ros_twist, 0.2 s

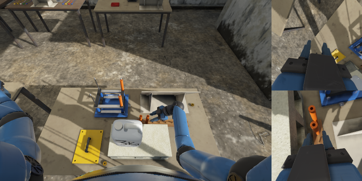R 477 -123 111, 0 66 -75, 100 0 0, 38. L 467 732 412, 5 19 -98, 45 -88 -15, 40. Base. Head 0 54. Camera 103 0 979, 58 0 -81, 0 -100 0

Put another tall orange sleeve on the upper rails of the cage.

right_twist: {linear: {x: -0.010, y: 0.001, z: -0.022}, angular: {x: 0.00, y: 0.00, z: 0.00}}
right_gripper: {position: 0.038}
left_twist: {linear: {x: 0.000, y: 0.000, z: 0.000}, angular: {x: 0.00, y: 0.00, z: 0.00}}
left_gripper: {position: 0.040}
cmd_vel: {linear: {x: 0.000, y: 0.000}, angular: {z: 0.00}}
head: {pan: 0.00, tilt: 0.00}
